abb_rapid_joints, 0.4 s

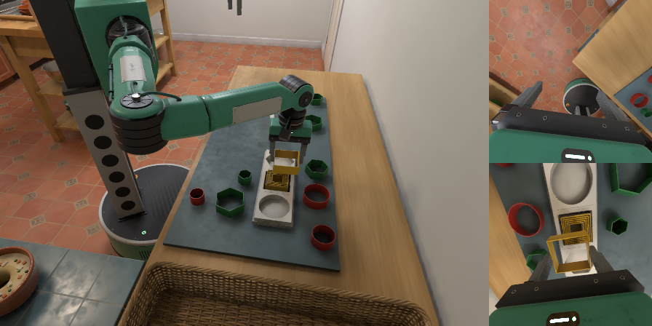R joints 95 98 -99 107 -92 86 -51, 407 -613 901, 0 -1 -100, -87 50 0, 73. L joints 110 50 -96 95 104 -98 46, 602 292 1080, 0 0 -100, 0 -100 0, 110. Torso joints 584. Base. Camera 42 -1161 1448, 29 69 -66, 92 -39 0
T_ROB_R: MoveAbsJ [94.8,97.7,-99.3,106.5,-92.3,86.0,-50.9], vmax, fine, tool0;
T_ROB_R: g_MoveTo 72.9;
T_ROB_L: MoveAbsJ [110.0,49.6,-96.4,95.0,103.7,-97.7,45.6], vmax, fine, tool0;
T_ROB_L: g_MoveTo 110.0;
Set_torso [583.8];
Set_base [0.0,0.0,0.0];

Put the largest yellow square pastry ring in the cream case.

T_ROB_R: MoveAbsJ [98.5,102.6,-103.9,107.6,-93.8,85.3,-52.2], vmax, fine, tool0;
T_ROB_R: g_MoveTo 67.0;
T_ROB_L: MoveAbsJ [109.9,49.5,-96.4,94.9,103.6,-97.6,45.6], vmax, fine, tool0;
